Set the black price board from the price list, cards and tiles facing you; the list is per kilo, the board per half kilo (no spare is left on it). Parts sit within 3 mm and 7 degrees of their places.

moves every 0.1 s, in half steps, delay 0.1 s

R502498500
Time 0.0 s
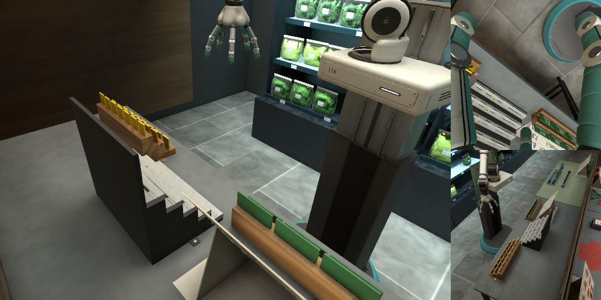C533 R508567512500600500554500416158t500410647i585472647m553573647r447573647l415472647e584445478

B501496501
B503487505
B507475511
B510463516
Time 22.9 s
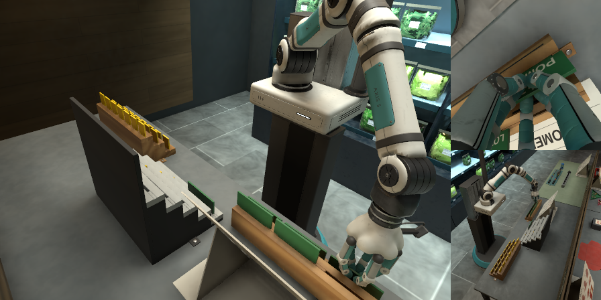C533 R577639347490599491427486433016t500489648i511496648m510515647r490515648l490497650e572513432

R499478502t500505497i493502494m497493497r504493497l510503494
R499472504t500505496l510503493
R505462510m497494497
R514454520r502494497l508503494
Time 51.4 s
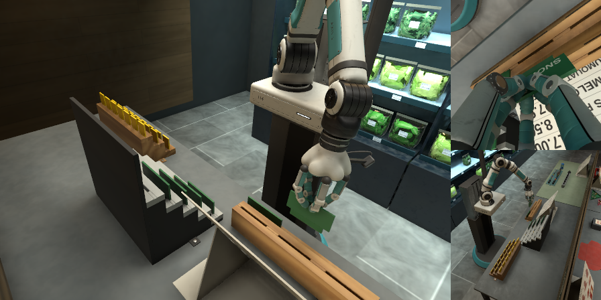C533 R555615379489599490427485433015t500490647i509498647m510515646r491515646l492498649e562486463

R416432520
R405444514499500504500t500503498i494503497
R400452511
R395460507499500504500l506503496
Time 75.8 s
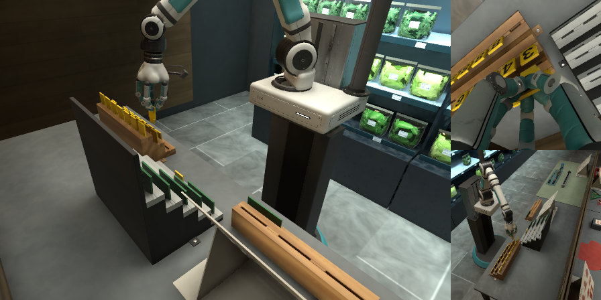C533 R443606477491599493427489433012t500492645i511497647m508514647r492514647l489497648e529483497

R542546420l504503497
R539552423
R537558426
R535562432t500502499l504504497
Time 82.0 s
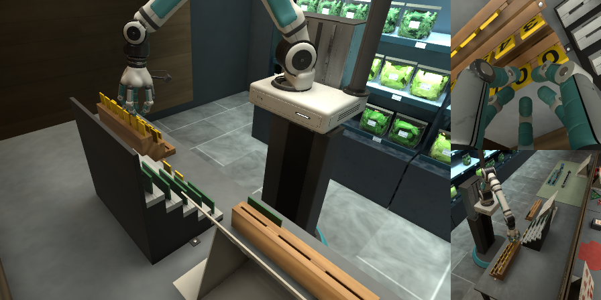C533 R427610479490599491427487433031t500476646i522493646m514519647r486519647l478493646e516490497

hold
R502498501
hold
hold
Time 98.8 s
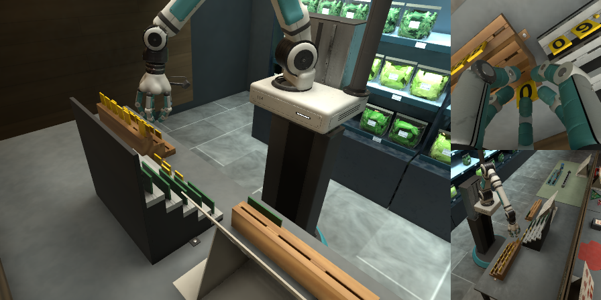C533 R443612474491599491429487431032t500476647i522493647m514519647r485519647l478492647e526485495

R451512593
R449516592
R449518594
R449520592
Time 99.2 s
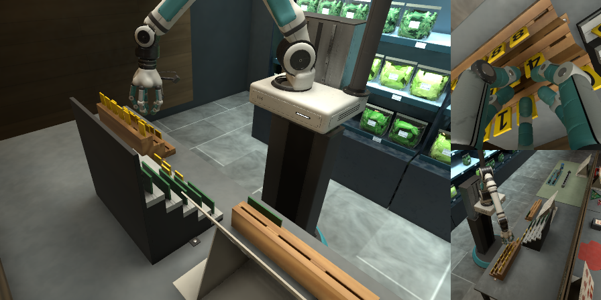C533 R431615494491599490428487432032t500476647i522493647m514519647r485519647l478492647e518489501

R448522590501502503500
R447526587
R447528587
R446532583
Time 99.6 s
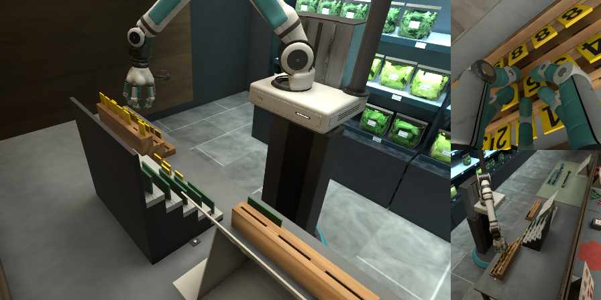C533 R419621514491599490428486432032t500476647i522493647m514519647r485519647l478492647e507496509

R448534579
R452536568
R459534555499502502500
R469528538
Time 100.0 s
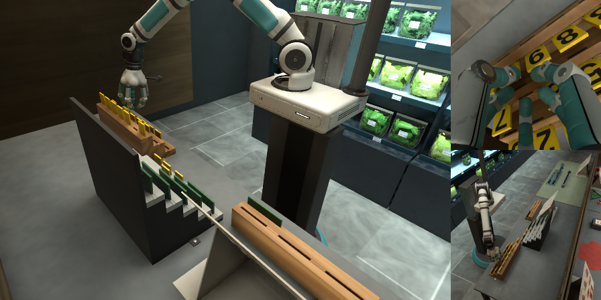C533 R409628529491599490428487432032t500476647i522493647m514519647r485519647l478492647e497507517

R481522523
R492512510
R499502504
hold
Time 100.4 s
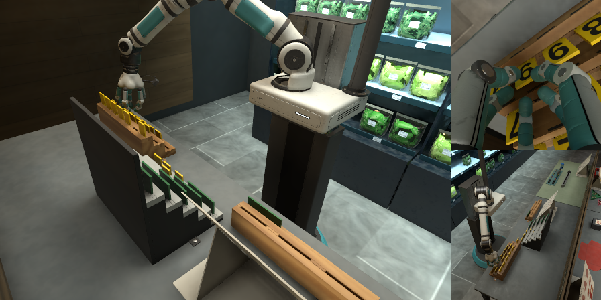C533 R404633535490599490427486433032t500476647i522493647m514519647r485519647l478492647e492514521

hold
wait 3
R505496498
hold
hold
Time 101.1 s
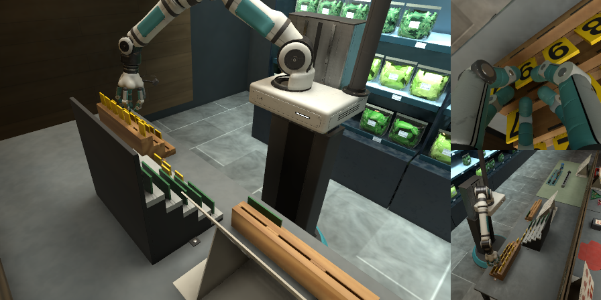C533 R404633535490599490427486433032t500476647i522493647m514519647r485519647l478492647e492514520

hold
R504510499
R506520500502500501500
R504522499
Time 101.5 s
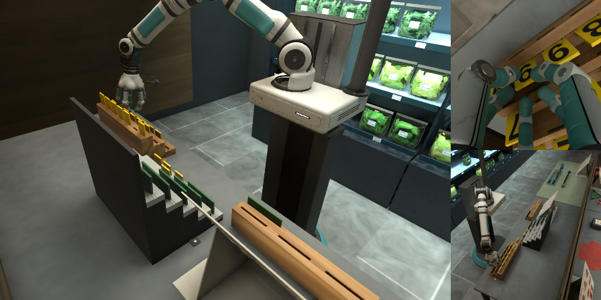C533 R404635534490599490427486433032t500476647i522493647m514519647r485519647l478492647e492514520

R503518499t500503500i497501500m498498500r502498500l502501500
R503514499t500506500i494502500m497496500r504495500l505502500
R502508501m497496500l505502500
Rt500506499i494502499m496495499r504495499l506502499
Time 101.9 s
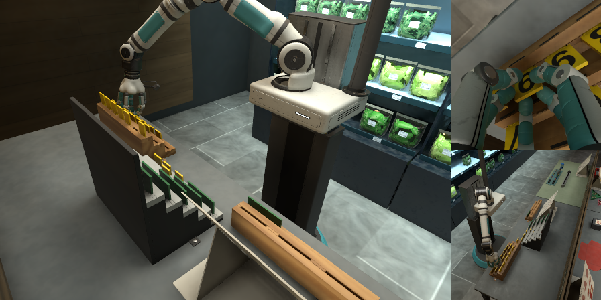C533 R404639534490599491427486433025t500480647i519494647m512517647r488517647l480493647e491516521

Rt500506499i494502499m496495499r504495499l506502499
Rt500505500i494502500m497495500r504495500l505502500
Rt500504500i495502500m501500500r500499500l505502500
Rt500504500i494503499m501500499l505503499
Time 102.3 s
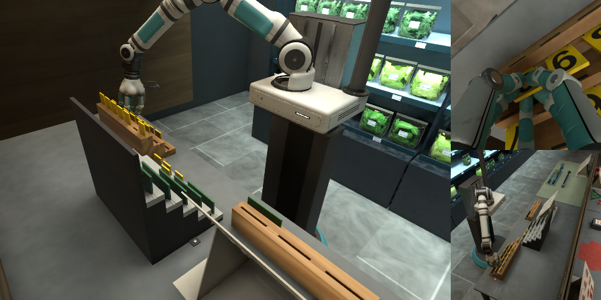C533 R404639535490599491427486433014t500487647i513495648m509513648r491513648l486494647e491516521

Rt500505500i493503499r499500499l506503499
Rt500505500i492503500l506503499
Rt500506500i491503501m500499500r500499499l507503499
R503492499t500506499l509503501
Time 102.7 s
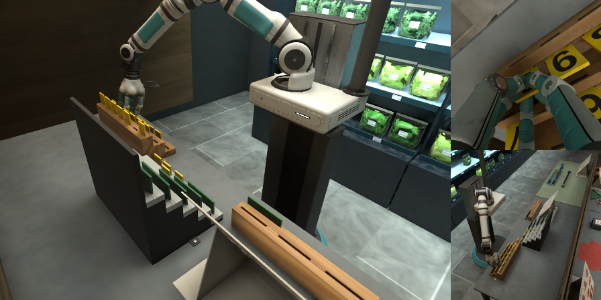C533 R404639535490599491427486433015t500490648i511496650m510515647r490515648l489496648e491516521

R503484499t500505497i491503494m498495498r503494497l508502497
R503476499t500505496i490503493m497494497r504493497l508502494
R506468500
R515460505
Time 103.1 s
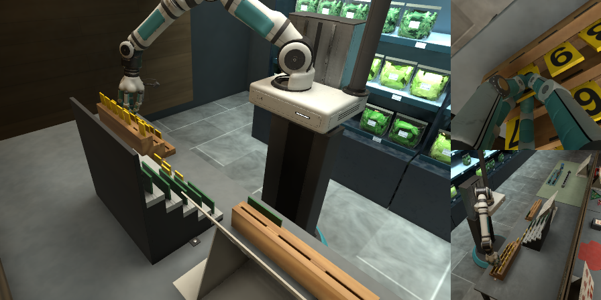C533 R404636534490599491427486433014t500491648i509497650m510515647r491515647l490497650e492515520

R526450510i491503494r502494497l506502495
R540440502t500504497
R552432487i492503495
R558432464501500498500
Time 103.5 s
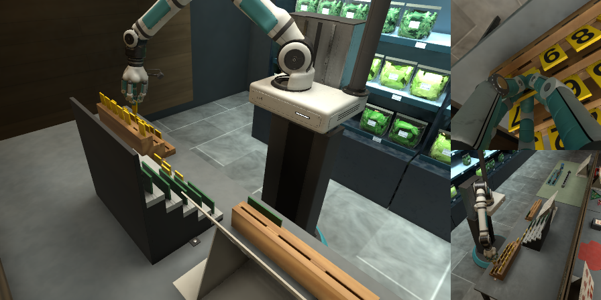C533 R410624535489599491427486433013t500491647i509497649m509515647r492514647l490497648e498507520

R560438445
R558448429t500504498l506503497
R555458420i493504496
R553468413l505503497
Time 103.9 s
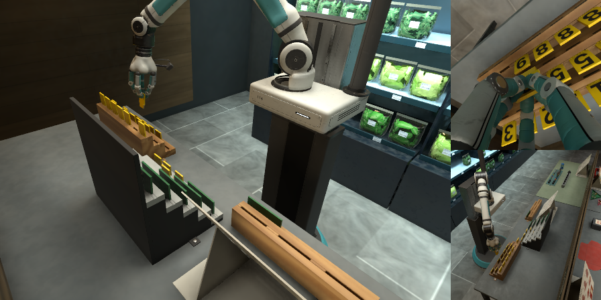C533 R423612522490599492427487433013t500491647i509497649m509515647r492514647l490497648e511494513

R550474410501500498500t500503498
R547480406
R545484406
R541490404499500497500
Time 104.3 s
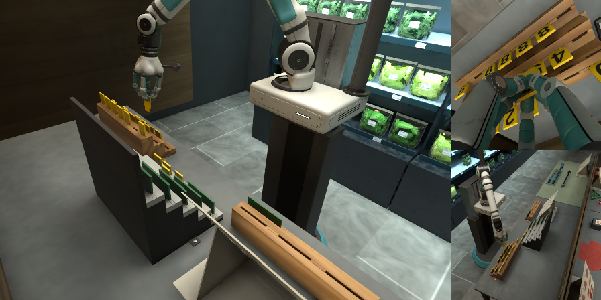C533 R433607502490599492427488433013t500490647i510497649m509515647r492514647l490497648e521487505

R539494404t500503498
R537500403i494505496
R536502402
R534508402501500498500t500503498l504504497
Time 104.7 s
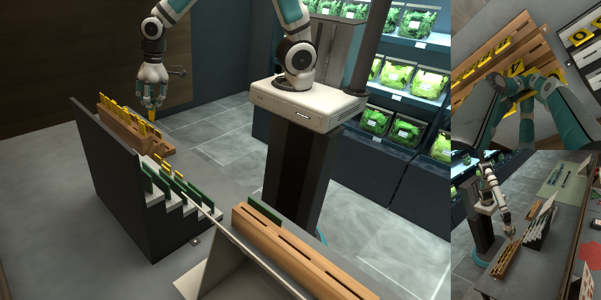C533 R441607481491599493427488433013t500490646i510498649m509515647r492514647l490497648e528484499

R531512403
R529518404
R526524405t500503498
R523532406
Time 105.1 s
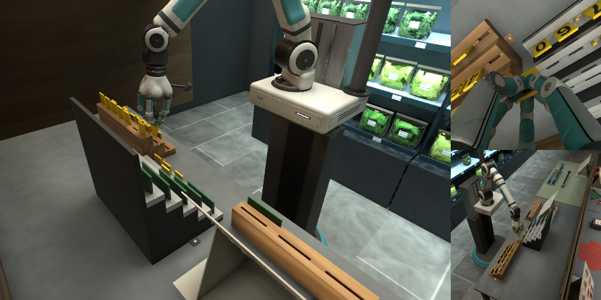C533 R448610459492599494427490433013t500490646i510498649m509515647r492514647l490497648e528484492

R518536411
R513538424
R507536439i495505496
R504530459
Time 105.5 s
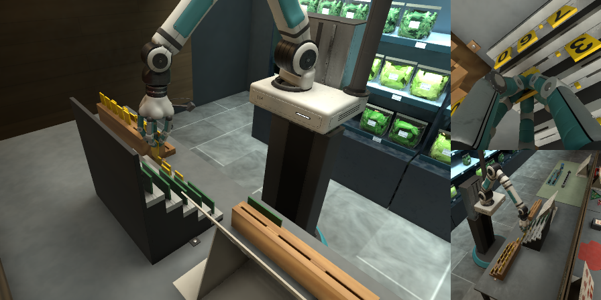C533 R451618441492599494427490433013t500490646i510498649m509515647r492514647l490497648e524488483

R501522473
R502510488
R503502499t500502498l503504497
hold
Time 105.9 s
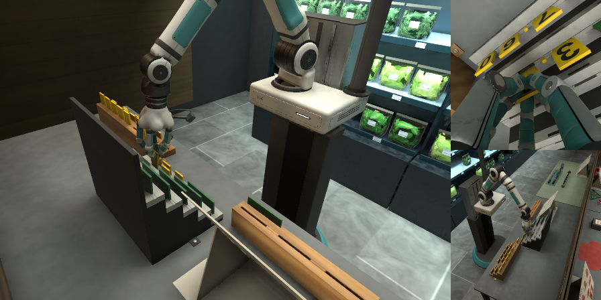C533 R452623435492599493427490433013t500490646i510498648m509515647r492514647l490497648e521491478

R499498502501500498500
R499498502
hold
R501498503
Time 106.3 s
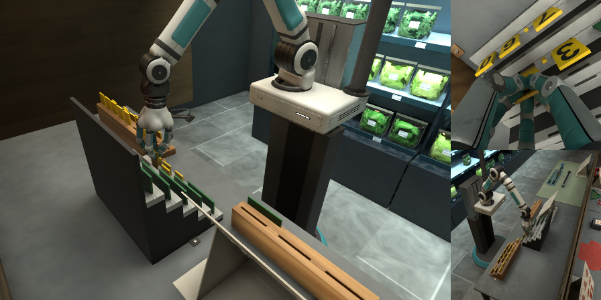C533 R451623435493600494427490433013t500490645i510498648m509515647r492514647l489497647e520491478

hold
R501498504
R499498504
Ri495506497
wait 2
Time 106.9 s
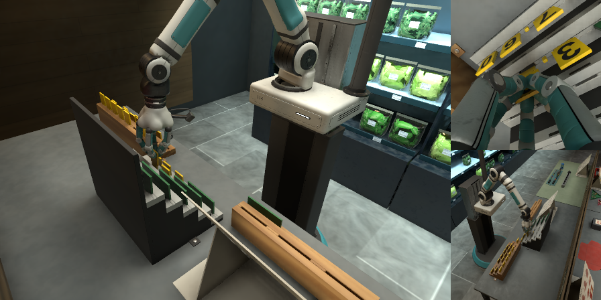C533 R451623436493600494427490433013t500490645i510498648m509515647r492514647l489497647e520491478

hold
hold
R501502504498496499500
R501506504499492497500
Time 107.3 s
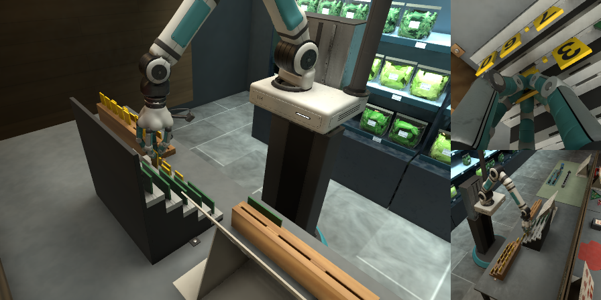C533 R451623436493600493427490432013t500490645i510498649m509515647r492514647l489497647e520491478

R499510502
R500510500
R500510500500498500500
R498512499
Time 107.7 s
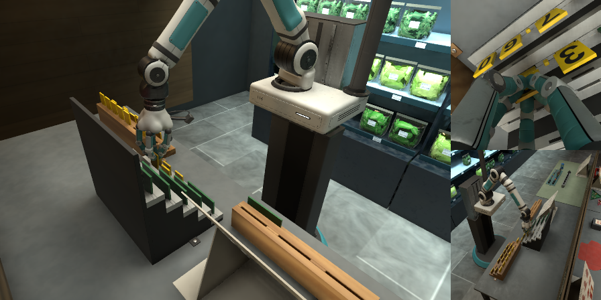C533 R451625436494600493429491430013t500490645i510498649m509515647r492514647l489497647e519492478

R496516499497500503500
R496516499494500506500
R500510500496500505500
Ri496506497
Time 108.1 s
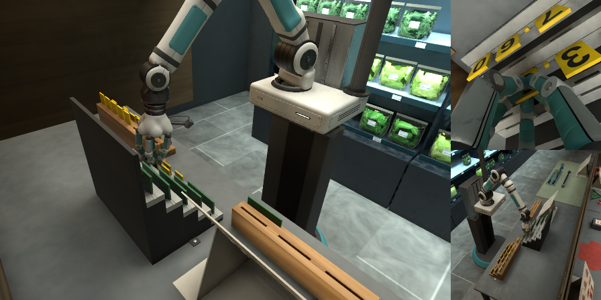C533 R450628435492599490430487430013t500490645i510498649m509515647r492514647l490497647e517493477

hold
R499500502
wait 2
Rl502505498
Rt500499499i500504498m499497498r501496498l499503499
Rt500491500i509502499m502500499r497501499l491501500
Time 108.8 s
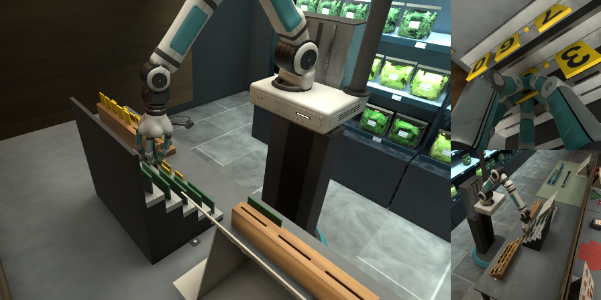C533 R450628435491599491430487430013t500490645i510498649m509515647r492514647l490497647e517493477

Rt500485501i517499501m504503500r495504500l485499501
Rt500485501i517499500m505504500r494505500l485499501
Rt500491501i514497500r494505502l488498501
Rt500498500i506497498m504504501r494506502l493497500
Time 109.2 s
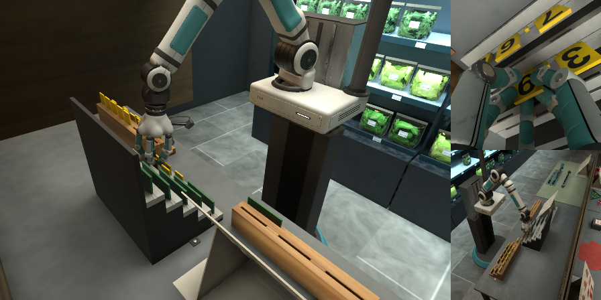C533 R450629435491599491430487430025t500477646i522497648m511516646r490515645l479495647e517493477

R499494502i500498499l497497499
R499488502i498499500m503504502r495507503l502499500
R500478500t500501500i497499500m502504501
R499468502m500501500l503501500
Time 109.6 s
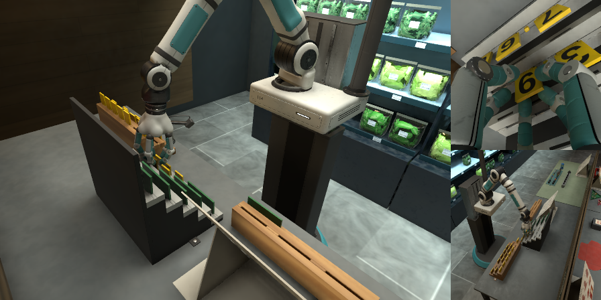C533 R450627435491599491430487430033t500474646i526494647m515519647r485518646l473493647e518493477

R506460513t500501501m499499500r499504501
R515458529i498500500m498498500r502499500l502500500
R514454550r502497499
R504452572t500501500r502497499
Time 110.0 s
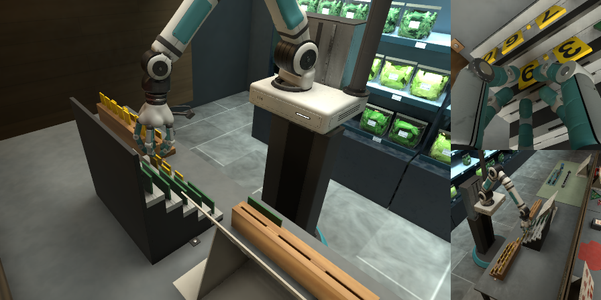C533 R451621436491599491430487430036t500475646i524493647m515520647r484522648l476493647e523489481

R491460588500502500500i499499500
R477474598l501500500
R467486601
R463494601
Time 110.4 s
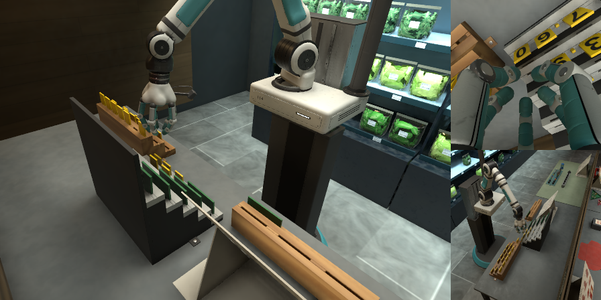C533 R450612455491599490429486431032t500476647i523493647m514519647r486520647l477493647e528484490

R457500599
R454504596
R452510595500502500500
R452514595
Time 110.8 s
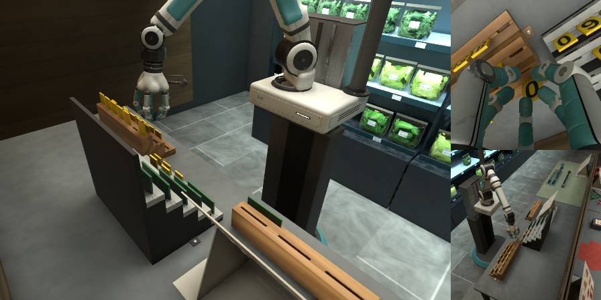C533 R440612477491599490429487431032t500476647i523493647m514519647r486520647l478493647e524485497

R451516595501502503500
R449516592
R448518590
R446520589502502501500
